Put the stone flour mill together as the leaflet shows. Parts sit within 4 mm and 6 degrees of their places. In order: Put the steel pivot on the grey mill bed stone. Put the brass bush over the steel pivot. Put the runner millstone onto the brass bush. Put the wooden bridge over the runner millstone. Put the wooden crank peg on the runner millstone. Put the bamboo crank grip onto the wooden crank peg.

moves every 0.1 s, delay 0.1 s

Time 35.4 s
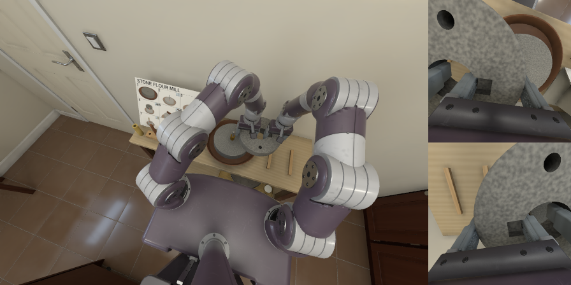C563 R572677347499600500402500518075e565562305 L538676354501600499402501519076e508566320 E517562

R455491511500507500500 L461490521502505501500
R454493511501506500500 L461491521502504501500
R455494512501505500500 L461492520502503501500
R457496512500504500500 L463495518502502501500
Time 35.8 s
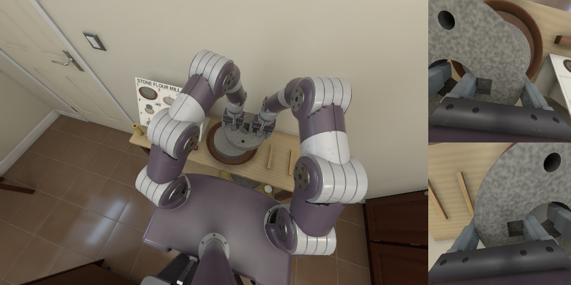C563 R552676353500600500404500529075e552564308 L518675363501600499404501529076e496562327 E517562

R468504509 L474504512
R481514506 L485513507
R492520502 L497519503
R498521500 L503520501
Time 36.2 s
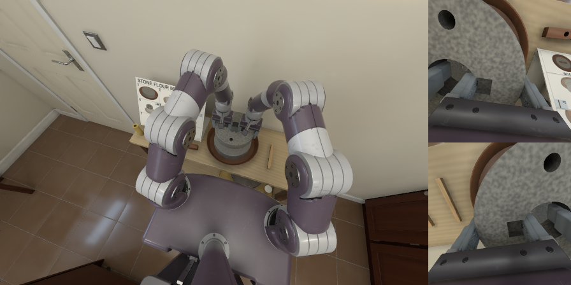C563 R543684356500600499405500531075e547571312 L510683367500600499405501530076e493567332 E517562

R499520499 L504519499
R498515499 L503515499
R498505499 L502505499
R498496499 L503496500
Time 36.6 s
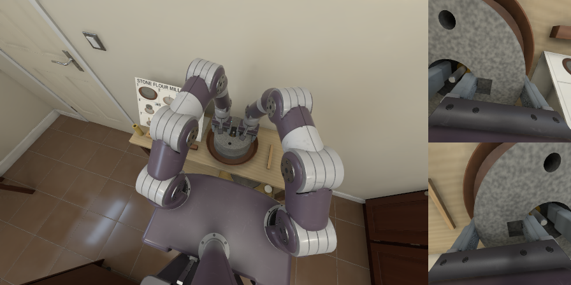C563 R543694355500600499405500531075e546577314 L509692367500600499405501530076e494574335 E517562

Le505500505
Le505500505
L504493500
R499494500 L503494500
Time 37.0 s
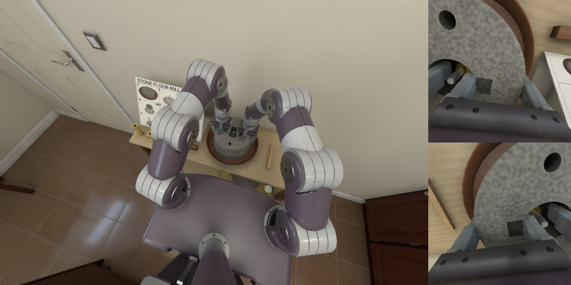C563 R543694355500600499405500531075e546578315 L510692367500600499405501530076e494574336 E517562

R500497500 L504498500
R502501500 L504502500
R502504500501498500500 L504504499
R502504499 L503505499501499501500
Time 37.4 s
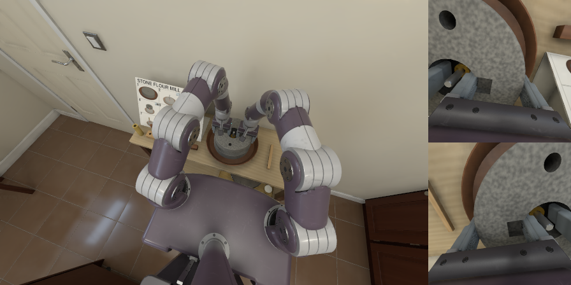C563 R544697356500600499405500530075e547581316 L510696367500600499404501529075e495577336 E517562

R501503499 L502504499
R500501499 L501502499
R500497500 L501499500
R500501499501499500510 L501503499501499500510
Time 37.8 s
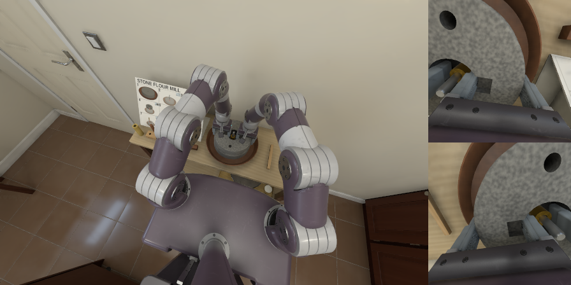C563 R544701356500600500405500530075e547584317 L510699367500600500404500529075e496580337 E517562

R500501499501499500508 L501503500500499500508
R501501499
hold
hold
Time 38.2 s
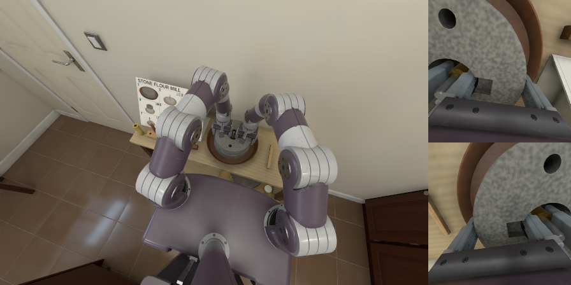C563 R544701357500600500404500530083e547585319 L511700368500600500404500528083e496581339 E517562

hold
hold
L500498498
hold
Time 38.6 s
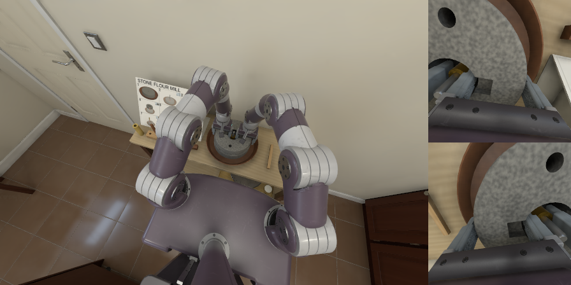C563 R544701357500600500404500529083e547585319 L511700368500600500404500528083e496581339 E517562

hold
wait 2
L500498498
R501498499
hold
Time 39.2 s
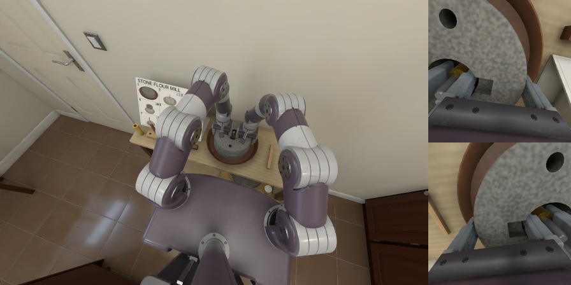C563 R544701357500600500404500529083e547585319 L511700368500600500404500528083e496581339 E517562

hold
hold
R500486499 L500485499
R500471498 L500472499500501500500
R501459496 L500465499500505500500
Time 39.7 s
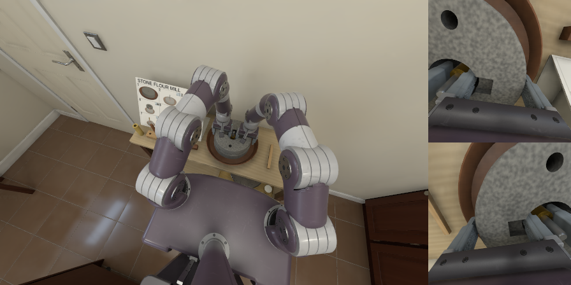C563 R544697357500600500404500529083e547580316 L511696368500600500404500528083e495576337 E517562

R505454493 L497466498500510500460
R515460485 L491469497500515500460
R526471476 L485473496500518500470
R534487469 L478482494500519501500
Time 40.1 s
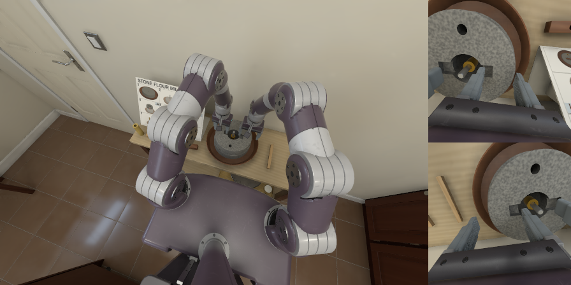C563 R549680353500600501404499529083e552565309 L508682368501600500411501545043e491565333 E517562

R539498465 L472491493500519501500
R540503463 L470498492500518500500
R541504462499500499500 L469501492500518500500
R541504462 L468503492500519501500
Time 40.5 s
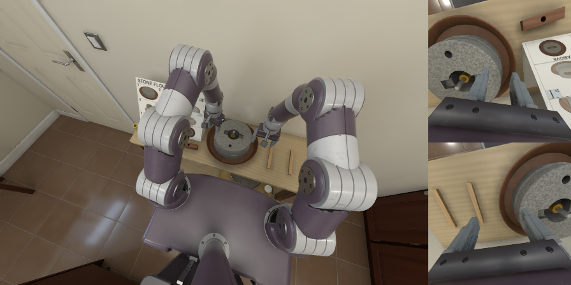C563 R563679340499600501404499529083e559561304 L498679365501600500424500565042e485562332 E517562

R540503463 L468504491500519501500
R532503469 L469503492500519500500
R524503477 L469503492500519500500
R514501487 L469505492500519501500
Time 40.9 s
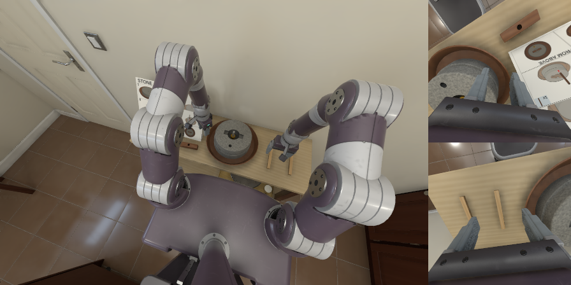C563 R579681326499600501404499529083e570559299 L484681362501600500446500584042e477561333 E517562

L469508493500519501500
L471512493500519500500
L474515493500519500500
L477520493500519501500
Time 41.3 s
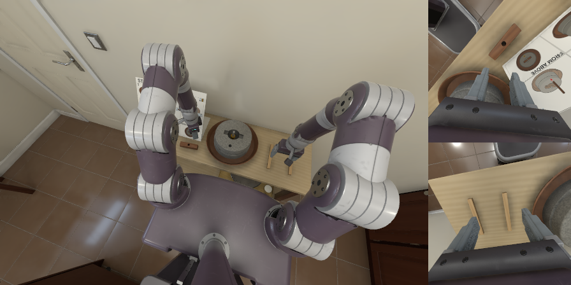C563 R583681323500600500404500529083e573559297 L471685359501600500472500596042e469562334 E517562

L480524494501519501500
L485527496501519500500
L490528497500518500500
L494526498501517501500
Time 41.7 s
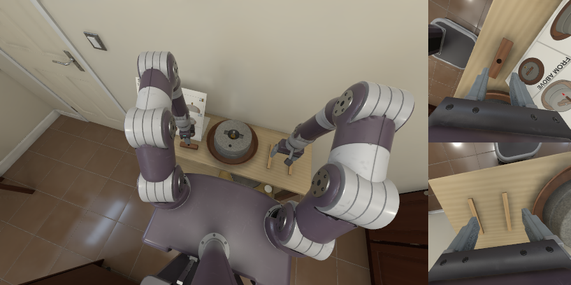C563 R583681323500600500404500529083e573559298 L463695357501600500501500600042e463571339 E517562

L497523498501515501500
L500513498500508500500
L500504499
hold
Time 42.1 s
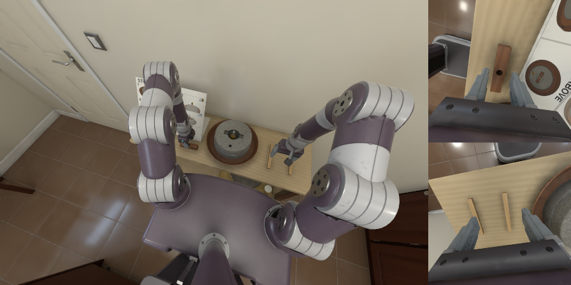C563 R583681323500600500404500529083e573559297 L461705356500600500521500598042e462579343 E517562

hold
L501510499
L502521498
L501522499
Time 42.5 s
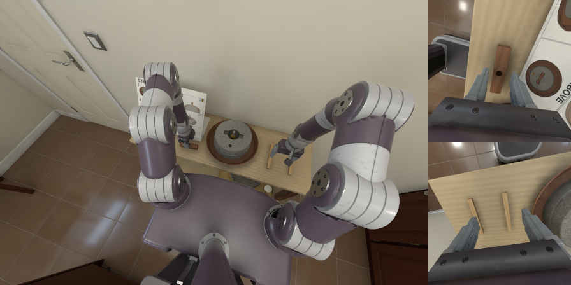C563 R583681323500600500404500529083e573559298 L461707356500600500521500598042e462581344 E517562

Re500500501 L500517500e500518499
L500509499
L500502498
hold
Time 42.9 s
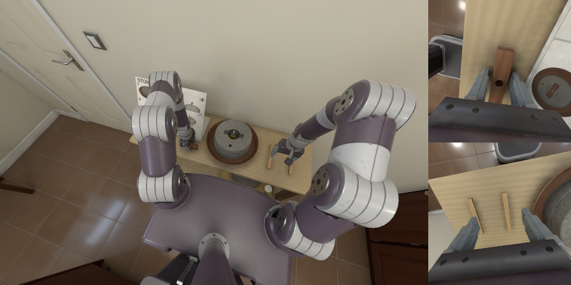C563 R583680322500600500404500529083e573558297 L462714356500600499521501598042e462588345 E517562

L500499499501500500460
L500499500501500500460
L500499499500500500463
hold
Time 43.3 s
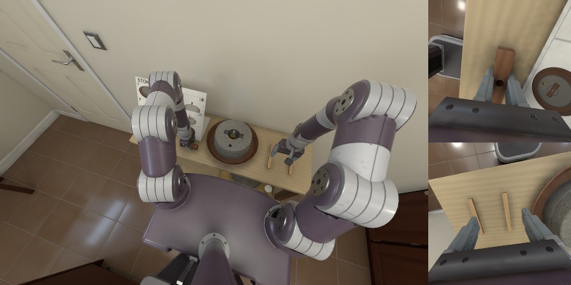C563 R583680323500600500404500529083e573558298 L461714356500600500521500598026e462588345 E517562

hold
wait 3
L501485499
L503470500
L510458501500501500500
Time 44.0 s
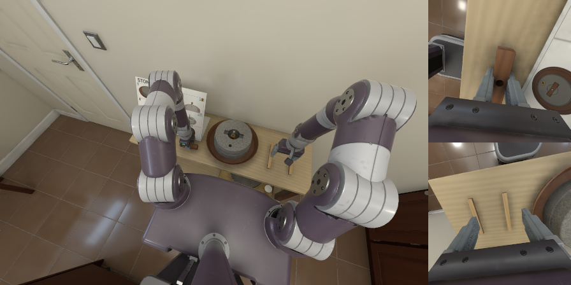C563 R583680323500600500404500529083e573558297 L462710356500600500521500598026e463582343 E517562

L518452502
L528455503499502500500
L538462506
L546470508499502500500
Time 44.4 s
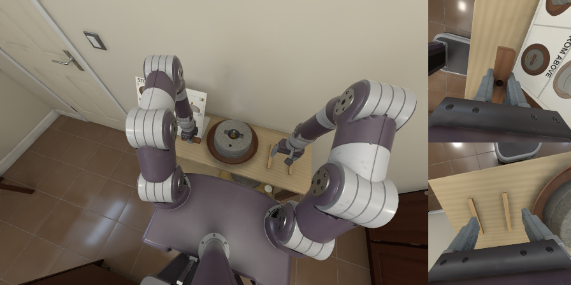C563 R583680323500600500404500529083e573558298 L469694357500600501523499597026e468569337 E517562

L550477508500502499500
L552481508
L553482508500501499500
L553482509500502499500
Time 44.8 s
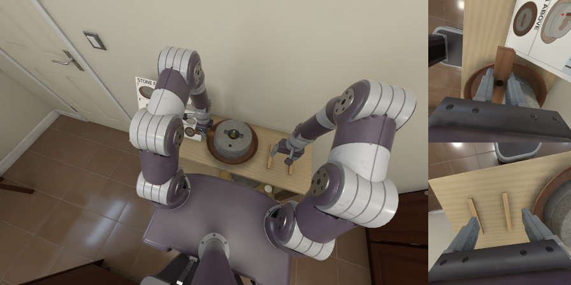C563 R583680323500600500404500529083e573558298 L489683361499600501525500597026e481563332 E517562

L553482509500502499500
L553482508
L552483508500502499500
L550486508
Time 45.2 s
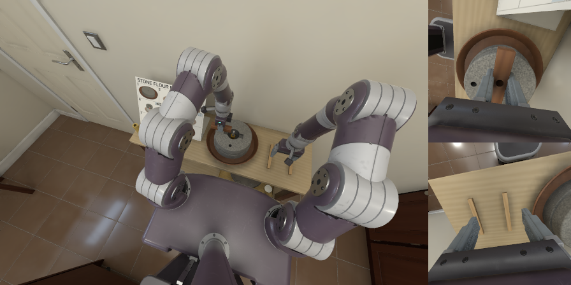C563 R583680323500600500404500529083e573558298 L512675365499600500527500596026e493562328 E517562

L545492507500501499500
L531505505500501499500
L516515502
L505513500
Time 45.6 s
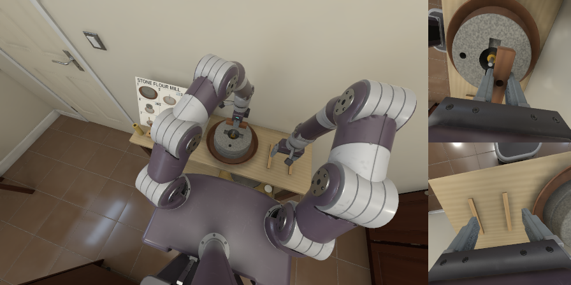C563 R582680323500600500404500529083e572558298 L530673368499600500529500596026e501567328 E517562

hold
L499499499
hold
L499499499
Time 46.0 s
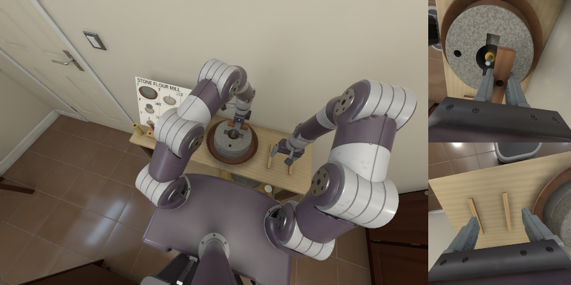C563 R583680323500600500404500529083e573558297 L532676368500600500529500596026e503570329 E517562

L494502494
L489504489
L488504486
L489503487
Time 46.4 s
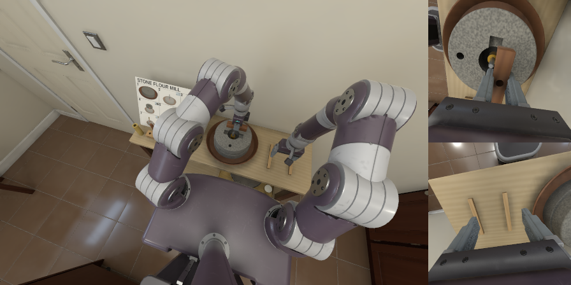C563 R582680323500600500404500529083e572558297 L529678365500600500529500596026e502568328 E517562

L493504492
L497505497
L499506499
L499505500
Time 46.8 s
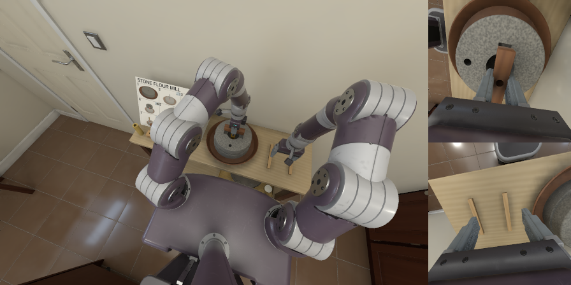C563 R583680323500600500404500529083e573558298 L527680363500600500529500596026e502568328 E517562

L499505499
L499505499
L499503499
hold
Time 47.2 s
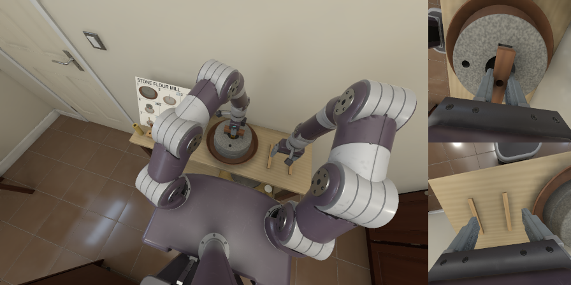C563 R583680323500600500404500529083e573558298 L527683363500600500529500596026e502570329 E517562

hold
hold
L500504500
L501509500
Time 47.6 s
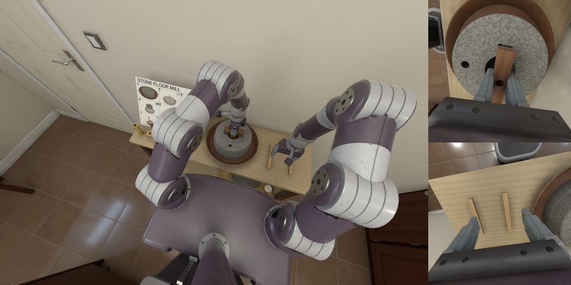C563 R583680323500600500404500529083e573558298 L527683363500600500529500596026e502570329 E517562

L501510500
L500510499
L499509499
L499507499
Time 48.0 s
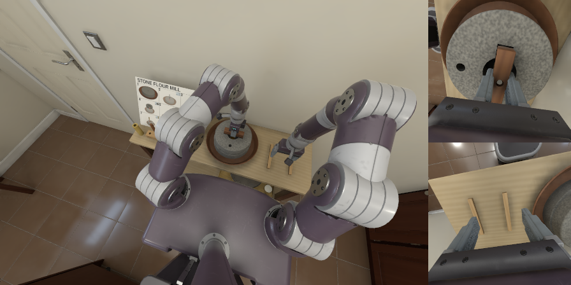C563 R583680323500600500404500529083e573558297 L527688363500600500529500596026e503574330 E517562

L499504500
hold
hold
hold
L500501499
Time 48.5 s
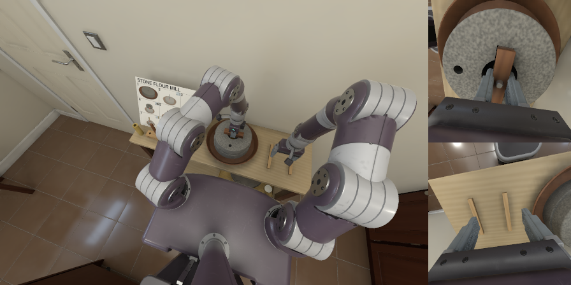C563 R583680323500600500404500529083e573558298 L527690363500600500529500596026e504576331 E517562

L500503499
L499503499
L499502499500500500510
L499501499
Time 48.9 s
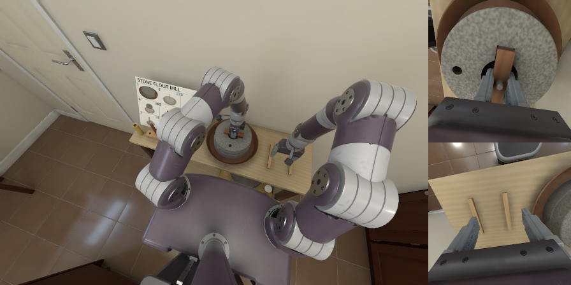C563 R583680323500600500404500529083e573558298 L527691363500600500529500596026e504577331 E517562

hold
hold
hold
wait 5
L499487499
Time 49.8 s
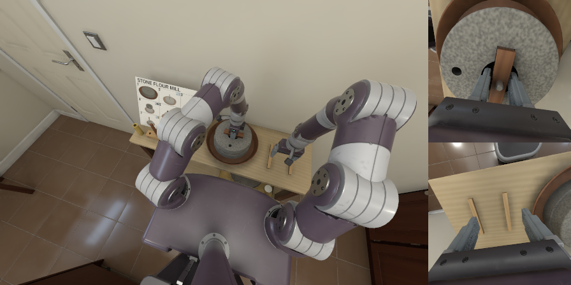C563 R583680323500600500404500529083e573558298 L527692363500600500529500596036e504577331 E517562

L498472499
L496461500500495500500
L491456500500489500500
L477462501500485500500
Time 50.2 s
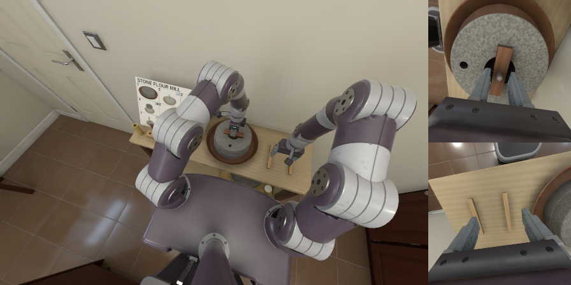C563 R582680323500600500404500529083e572558298 L526679363500600500524500597036e500566327 E517562

L463473502500482500500
L454487503499481501500
L451496503499482501500
L449500503500481501500
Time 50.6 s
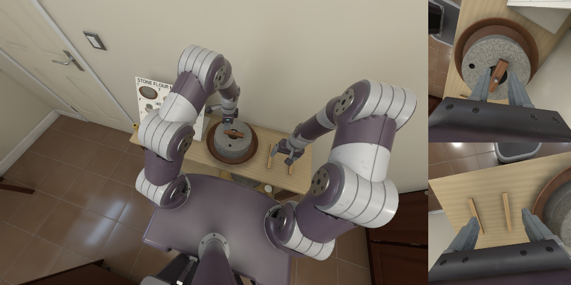C563 R583680323500600500404500529083e573558298 L510670365500600500498500600036e488558326 E517562

L450501502500481501500
L449501502500482500500
L449501503500482500500
L449501503500481501500
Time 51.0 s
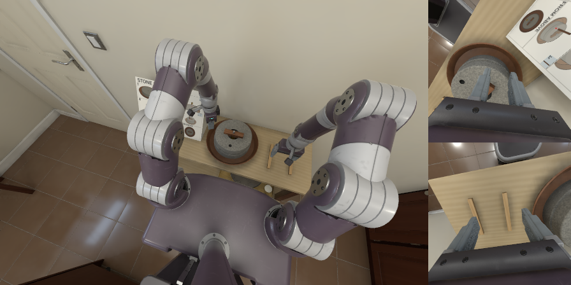C563 R583680323500600500404500529083e573558298 L489670366501600500471500596036e476556328 E517562

L450501503500481501500
L449501502500481501500
L449501502500482501500
L449501503500481501500
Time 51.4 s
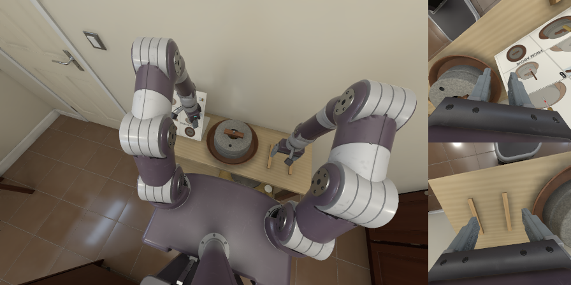C563 R583680323500600500404500529083e573558298 L470671367501600500449500586036e467556329 E517562

L450501503500481501500
L449501503500481501500
L450501503500482501500
L450501502500482501500
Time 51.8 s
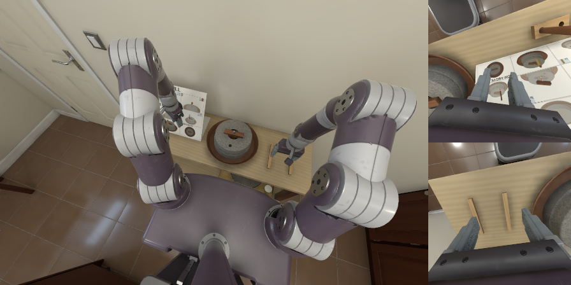C563 R583680323500600500404500529083e573558298 L449671369501600500427501569036e455557330 E517562

L450501502500481501500
L449501503500481501500
L451501503500482501500
L458501502500485501500
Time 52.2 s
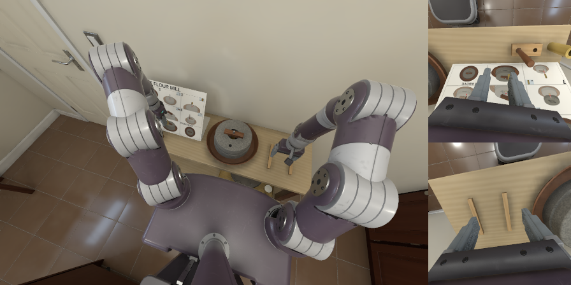C563 R583680323500600500404500529083e573558298 L427672370501600500411501546036e442560330 E517562

L467500501500488501500
L482500500500493501500
hold
hold
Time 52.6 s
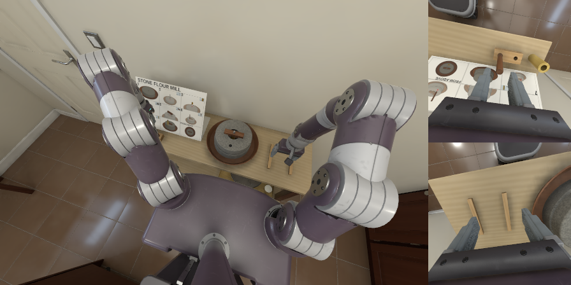C563 R583680323500600500404500529083e573558298 L413673371501600500405501530036e435564330 E517562

L501498499
L500500499
L501509499
L501519498
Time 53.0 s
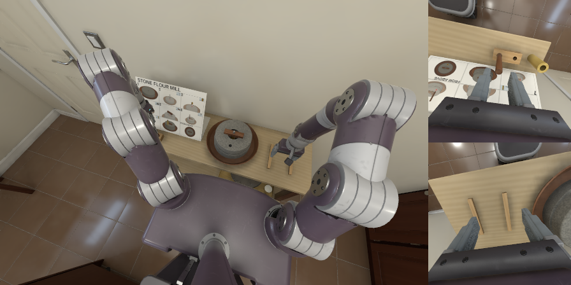C563 R583680323500600500404500529083e573558298 L413673371500600500404500530036e435565331 E517562

L501526499
L501528499
L501524498
L500516499
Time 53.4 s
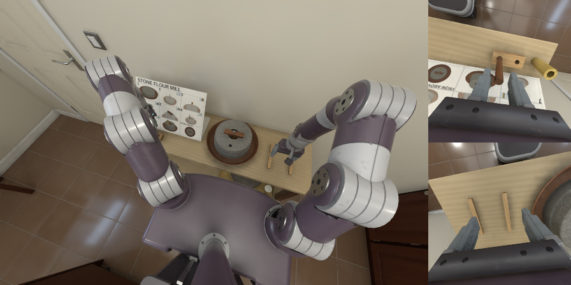C563 R583680323500600500404500529083e573558298 L413684371500600499405501530036e433571334 E517562

L501507498
hold
hold
L501499499500500501464
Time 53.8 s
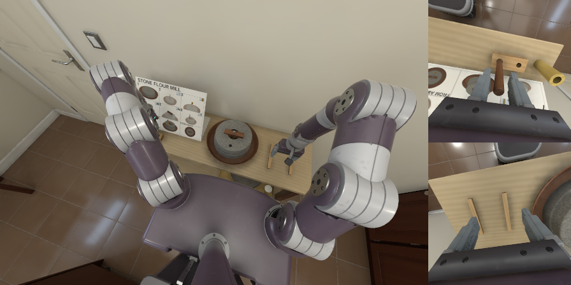C563 R583680323500600500404500529083e573558298 L413688371500600500404500530036e432574335 E517562

hold
L500499499
hold
hold
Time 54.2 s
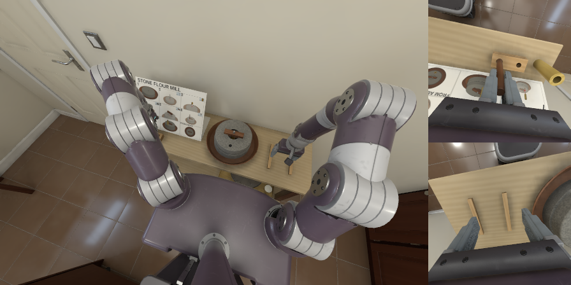C563 R583680323500600500404500529083e573558298 L413688371500600500404500530015e433574335 E517562

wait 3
L502498499
hold
hold
L500499498
